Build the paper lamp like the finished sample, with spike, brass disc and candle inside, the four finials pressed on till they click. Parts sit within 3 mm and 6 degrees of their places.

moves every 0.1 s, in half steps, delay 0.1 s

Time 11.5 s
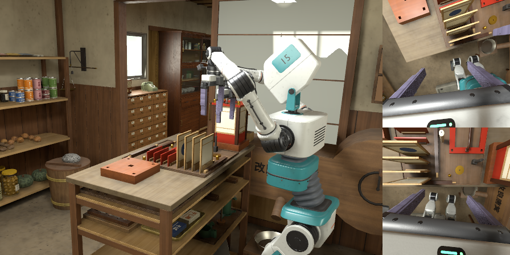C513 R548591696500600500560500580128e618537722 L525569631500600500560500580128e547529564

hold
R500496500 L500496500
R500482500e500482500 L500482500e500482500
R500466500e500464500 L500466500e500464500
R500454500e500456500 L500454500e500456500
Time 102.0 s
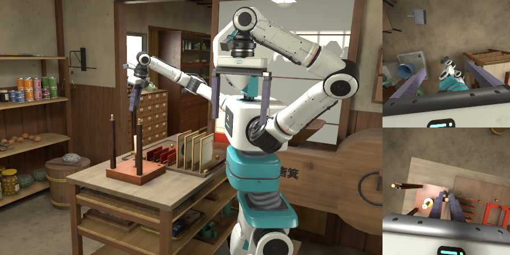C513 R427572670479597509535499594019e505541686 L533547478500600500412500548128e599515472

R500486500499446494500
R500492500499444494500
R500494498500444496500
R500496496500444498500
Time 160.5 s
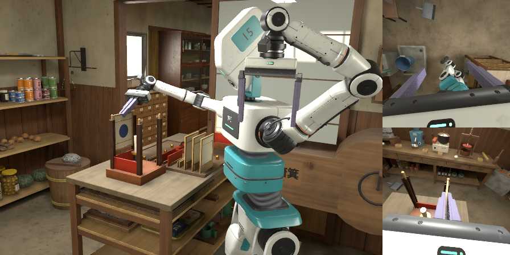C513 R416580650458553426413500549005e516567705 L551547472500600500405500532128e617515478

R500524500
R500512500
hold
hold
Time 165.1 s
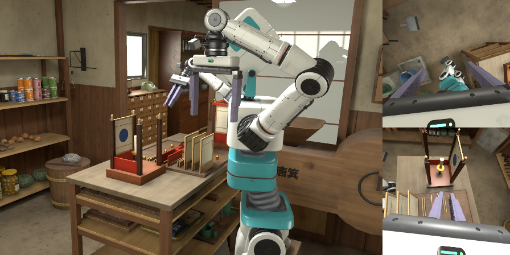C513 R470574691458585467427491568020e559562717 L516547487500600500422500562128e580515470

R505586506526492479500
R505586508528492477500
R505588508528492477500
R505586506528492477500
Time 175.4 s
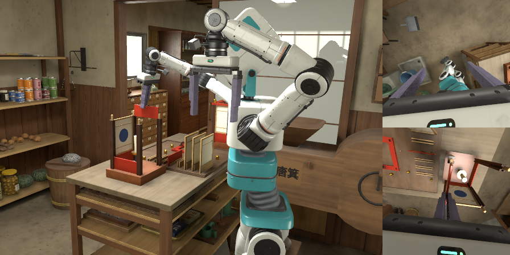C513 R441570662481598510451500413005e517533684 L516547487500600500422500562128e580515470

hold
hold
R500518500
R500536500
R500554500
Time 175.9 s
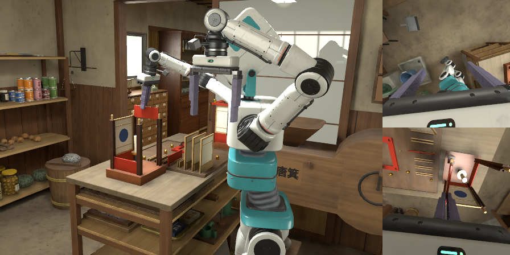C513 R441573662481598510451500413005e517535686 L516547487500600500422500562128e580515470

R500564500e506526523
R500572500e506526521
R500572500e504528520
R500572500e502530518
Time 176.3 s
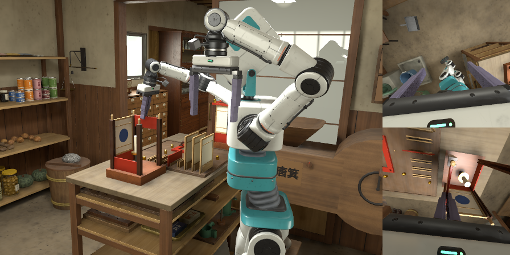C513 R441588662481598510451500413005e518541690 L516547487500600500422500562128e580515470

R500572500e502530516
R500574500e501530514
R500572500
R500572500
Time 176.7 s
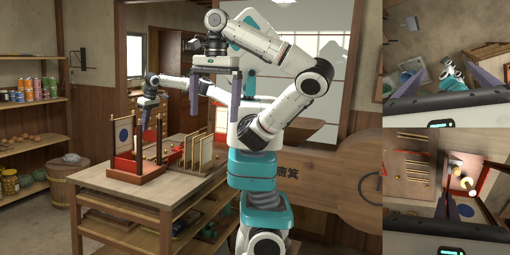C513 R441604662481598510451500413005e518548693 L516547487500600500422500562128e580514470

R500572500
R500570500
R500566500
R500556500
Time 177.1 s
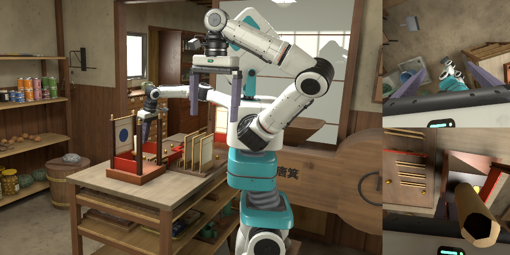C513 R441619662482598510451500413005e517555695 L516547487500600500422500562128e580514470

R500544500e500512502
R500532500
R500522500
R500512500
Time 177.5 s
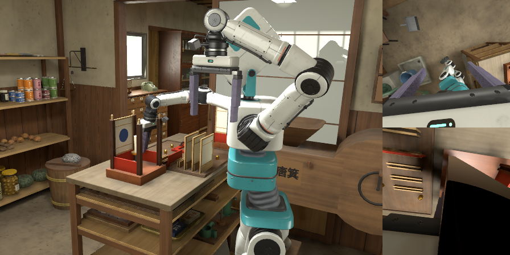C513 R441628662481598510451500413005e517557695 L516547487500600500422500562128e580515470

hold
hold
R500502500500500500516
hold
hold
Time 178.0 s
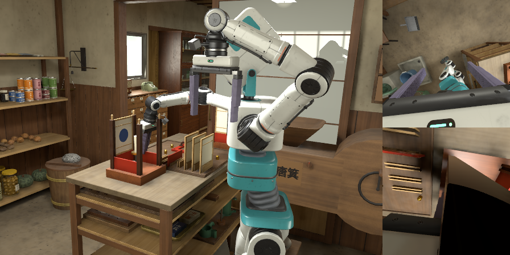C513 R441629662481598510451500413005e517558695 L516547487500600500422500562128e580515470

hold
hold
hold
R500486500
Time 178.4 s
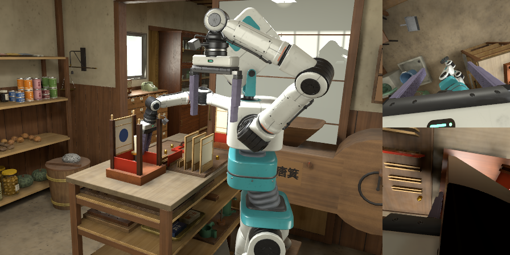C513 R441629662481598510451500413021e517558695 L516547487500600500422500562128e580515470

R500464500
R504436502500502500500
R506412503498508498500
R515406511498518498500e510458499
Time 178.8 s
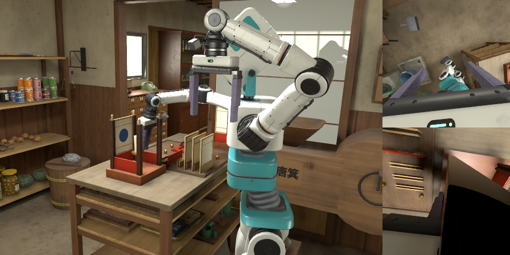C513 R442619662481598510450499414021e518553695 L516547487500600500422500562128e580515470

R530416519496532496500e517460504
R543444528496544496500e524474514
R547478531496550496500e526490519
R550508533498552496500e524504522
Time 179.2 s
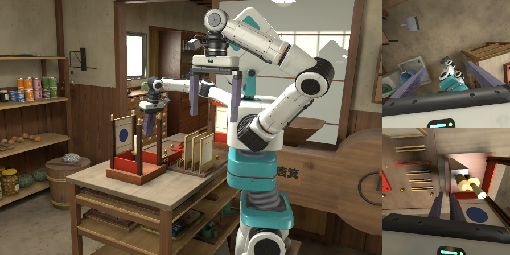C513 R449604667486598512429498430021e523547698 L516547487500600500422500562128e580514470

R550526533498554496500e527508523
R552534533498554496500
R551538531500554496500
R552542533502554496500
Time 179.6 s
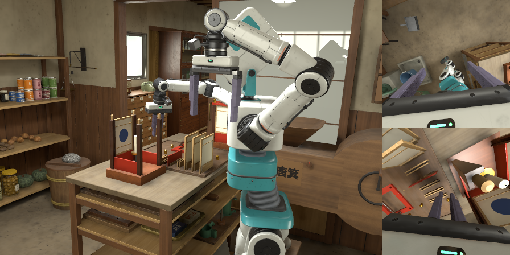C513 R460609674493599514407499464021e530550704 L516547487500600500422500562128e580514470

R550542533502554496500
R550542533502552498500
R549542531504552498500
R545538530504550498500e526512515
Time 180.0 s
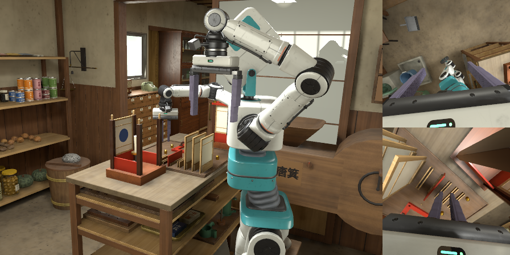C513 R471619681501599516400501504021e536554708 L516547487500600500422500562128e580514470

R541534526504544500500e526506513
R536528522504538500500
R530524519504532500500
R524520516504526500500
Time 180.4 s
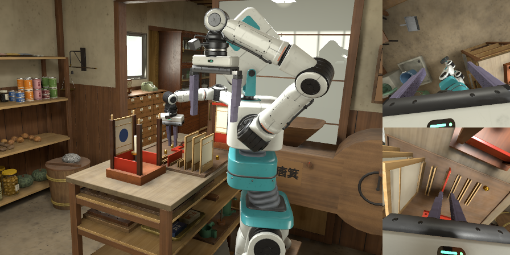C513 R480626687507598518406501535021e541556711 L516547487500600500422500562128e580514470

R519516512504520500500
R515510509502514500500
hold
R500502502
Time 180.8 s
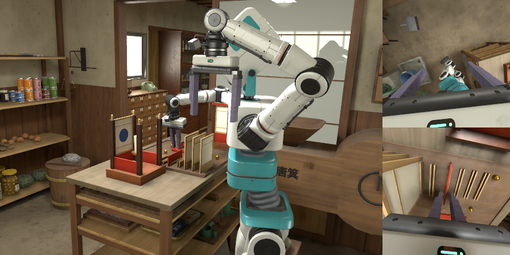C513 R484629689510598519412500548021e543557712 L516547487500600500422500562128e580514470

hold
hold
R500512500
R500526500
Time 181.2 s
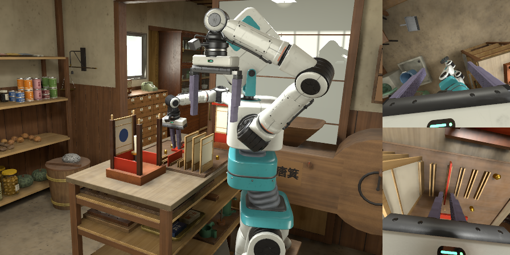C513 R483629689510598519412500548021e543558712 L516547487500600500422500562128e580514470

R500534500502500498500
R498530500
R498524500
R500518500
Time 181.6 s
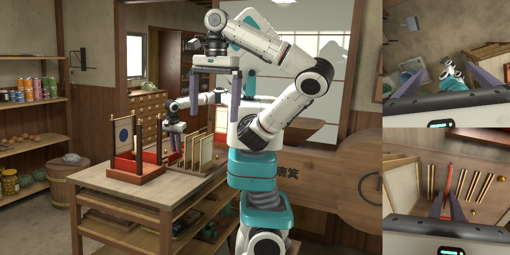C513 R483636689511598519412500547021e541560712 L516547487500600500422500562128e580514470

hold
R500502500
R500500500500500502479
hold
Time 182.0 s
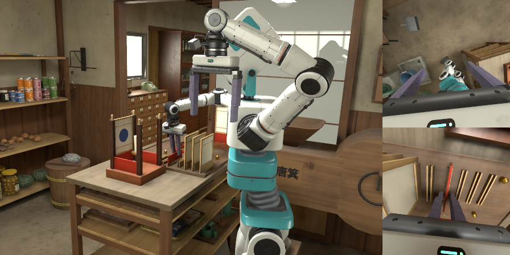C513 R483638689511598519412500548021e542560712 L516547487500600500422500562128e580514470

hold
R500500500
hold
hold
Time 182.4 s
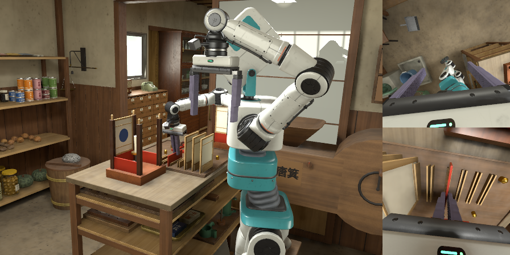C513 R483638689510598519412499548005e542560712 L516547487500600500422500562128e580514470

R500498500
R500482500
R498460500
R494436497
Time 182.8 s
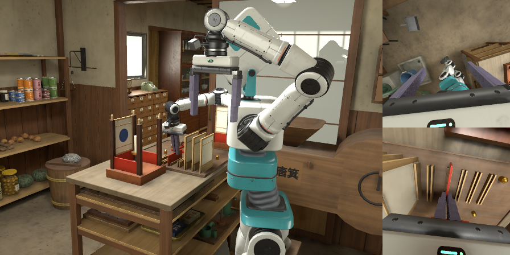C513 R483635689510598519412500548005e542559712 L516547487500600500422500562128e580514470

R483418492500500500500e489468491
R470410483e472460481
R457410476e457460472
R449414469e448464465
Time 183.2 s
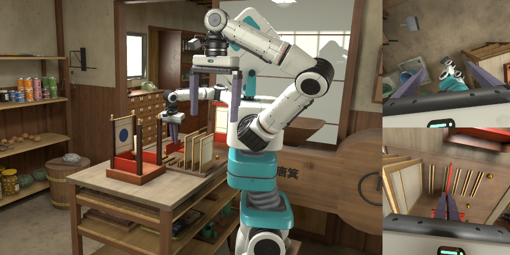C513 R478617687510598519412500548005e537552708 L516547487500600500422500562128e580514470

R444418466e443464458
R442420462e444450447
R441422458500500500500e449440439
R441424456e453436430
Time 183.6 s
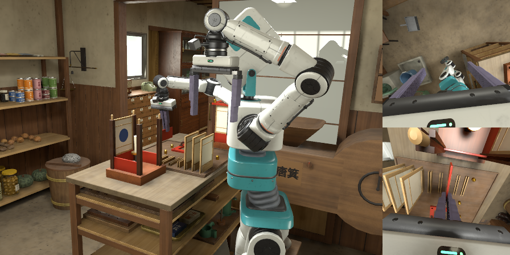C513 R466599679511598519412500548005e525541697 L516547487500600500422500562128e580515470

R443426454e456438422
R447424451e459446418
R452422447500502502500e461458416
R468420441e471456417
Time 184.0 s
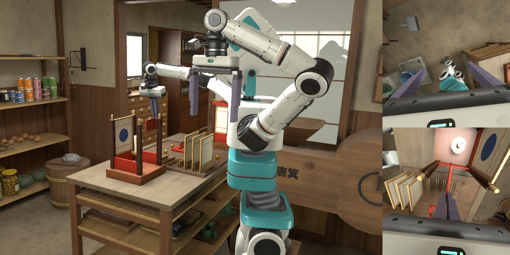C513 R454582668511598519412501548005e515529679 L516547487500600500422500562128e580514470

R485420437e482458419
R497420434e488462423
R503424429e497456414
R509432427e508450405
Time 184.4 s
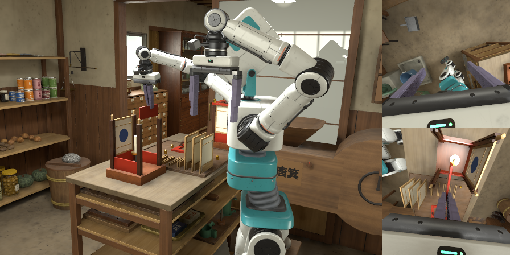C513 R451565654511598519413500548005e513520660 L516546487500600500422500562128e580514470

R513444426e514456404
R515478434e513474446
R515514448e506492497
R509542473e501502526
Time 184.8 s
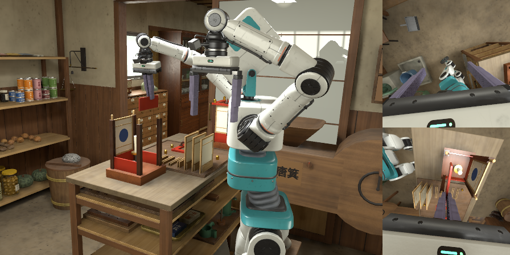C513 R454556639510598520412499548005e515514649 L516547486500600500422500562128e580515470

R503552490
R502546496
R500532500
R500518500
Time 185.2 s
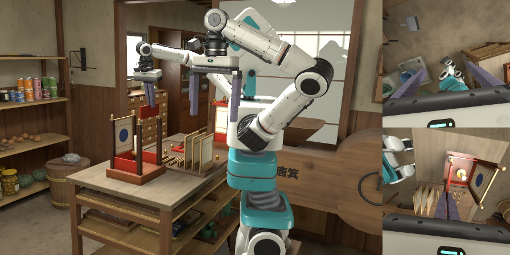C513 R455566636510598519413500548005e515515654 L516547487500600500422500562128e580515470

R500506500
hold
hold
R500500500
R500504500
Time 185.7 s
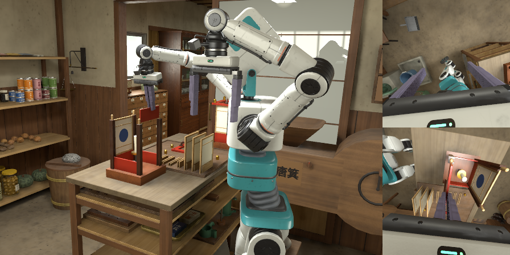C513 R455567636510598519413500549005e515515654 L516547487500600500422500562128e580515470

R500506498
R500508498
R500510500502500500500
R500510500
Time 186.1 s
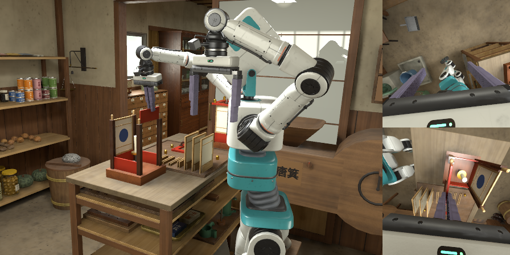C513 R455569636510598519413500548005e515515655 L516547487500600500422500562128e580515470

R500508500
hold
hold
hold
R500518500
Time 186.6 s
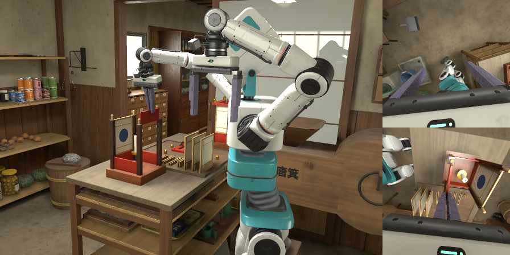C513 R455570636510597520413500549005e515515655 L516547487500600500422500562128e580515470

R500536500
R500554502e497508514
R500564500e495510515
R500570500e490518521
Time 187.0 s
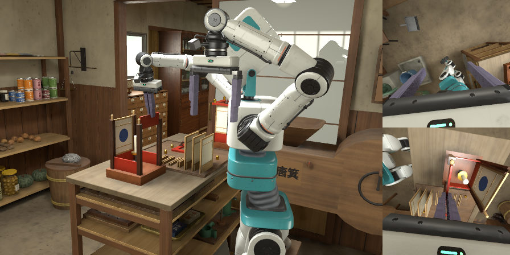C513 R455579636511597520413500549005e514517658 L516547487500600500422500562128e580515470

R500572500e485528528
R500574500
R500574500
R500572500
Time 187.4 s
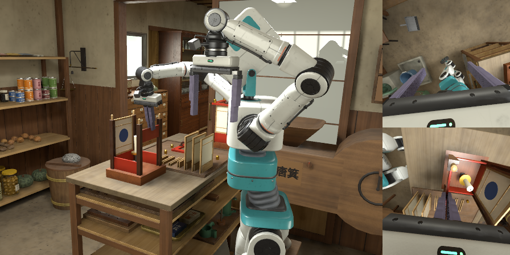C513 R455595636511597520413500549005e511523663 L516547487500600500422500562128e580514470

R500570500e482538520
R500572500e482540518
R500572500e485534510
R500568500e486528503
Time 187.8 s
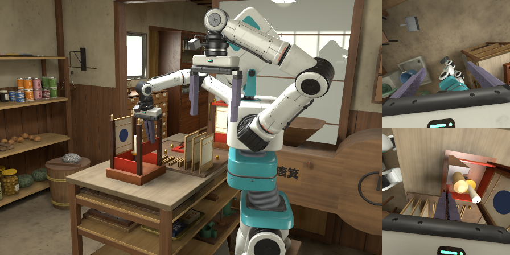C513 R455611636511597520413500549005e507531666 L516547487500600500422500562128e580515470

R500566500e486528503
R500558500e487532507
R500546500e489536513
R500532500
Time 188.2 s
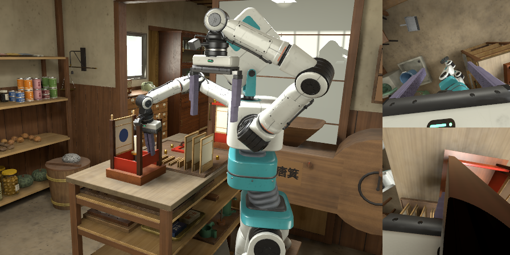C513 R455625636511597520413500548005e504538667 L516547487500600500422500562128e580515470

R500522500
R500510500
R500504500
R500500500
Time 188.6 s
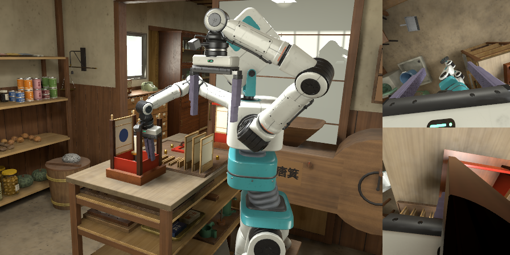C513 R455629636510598520413500549005e504540668 L516547487500600500422500562128e580515470

hold
R500500500500500500516
hold
hold
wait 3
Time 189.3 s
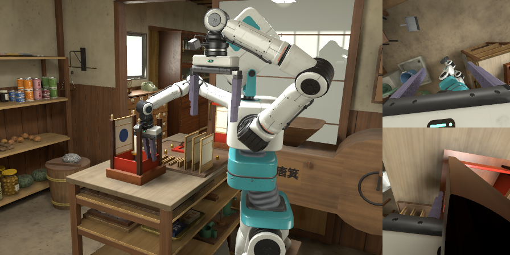C513 R455629636510598520413500549021e504540668 L516547487500600500422500562128e580515470

R500496500
R500474500
R500446500
R500420500e514464497
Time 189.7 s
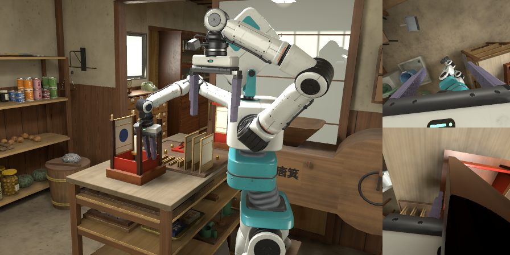C513 R455623636510598520413499549021e505538668 L516547487500600500422500562128e580515470

R500404500e515458492
R500394498e517458490
R500392500e517460488
R502390502e516460484
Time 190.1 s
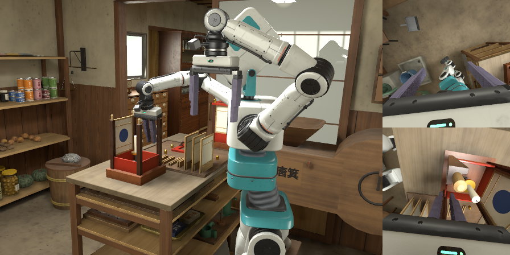C513 R455601636510598519413499549021e509529667 L516547487500600500422500562128e580514470

R506390503e518462482
R515394511502500498500e520462484
R526400521506500495500
R546418537508500495500
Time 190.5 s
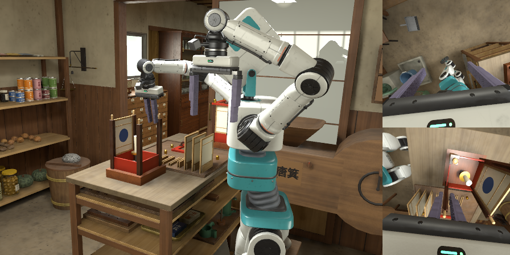C513 R458577639511597521413500548021e514520664 L516547487500600500422500562128e580514470

R566444554512500495500
R579476566513500493500e552476553
R586504570513500491500e555484561
R588522569513500491500
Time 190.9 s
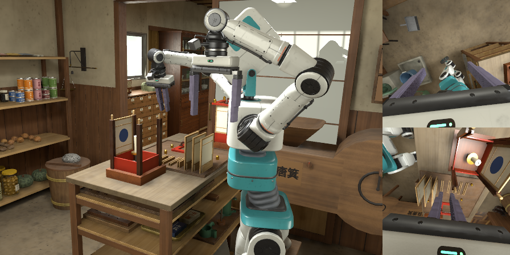C513 R474571652516594529412500548021e525515675 L516547487500600500422500562128e580514470

R587530567513500491500
R585536568513500491500
R583544564513500493500e550514555
R574554557511500493500e543518548
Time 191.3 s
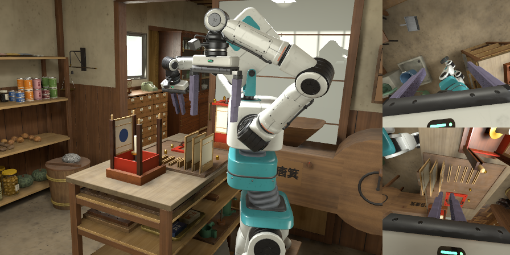C513 R493578666520590539412499548021e536517689 L516547487500600500422500562128e580514470

R561562548509500493500
R544566536508502495500
R528566521506502495500
R513556511
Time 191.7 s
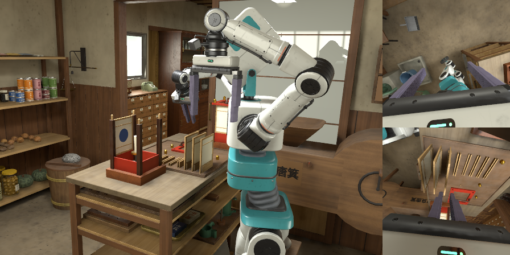C513 R503592674524587544412500548021e541523697 L516546487500600500422500562128e580514470

R504544504
R502524500
hold
R500500500
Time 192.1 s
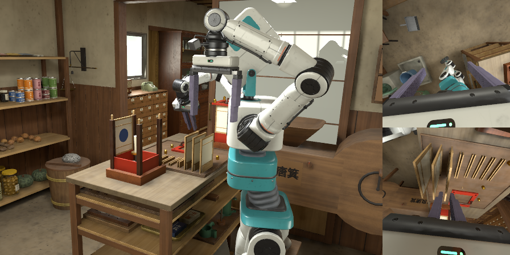C513 R504598675524587544412500548021e539526698 L516547487500600500422500562128e580514470

hold
R500502500
R500514500e498498498
R500528500e494502499
R500532500
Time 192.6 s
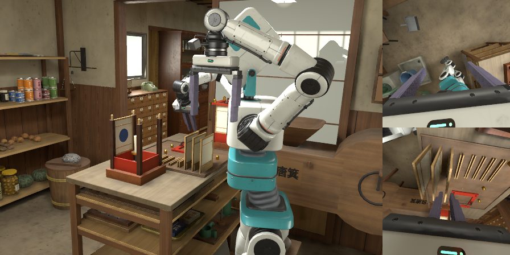C513 R504601675524587544412500548021e539526698 L516546487500600500422500562128e580514470

R500532500
R500526500
R500518500500500500496
R500510500
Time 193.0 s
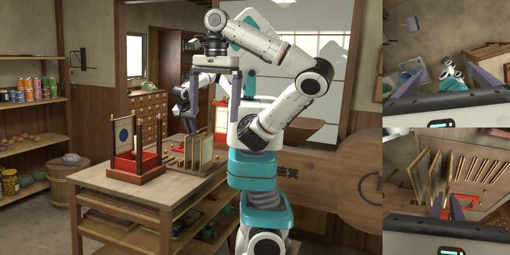C513 R504607675524586544412500548021e537528698 L516547487500600500422500562128e580514470

hold
R500500500500500500496
hold
R500500500500500500496
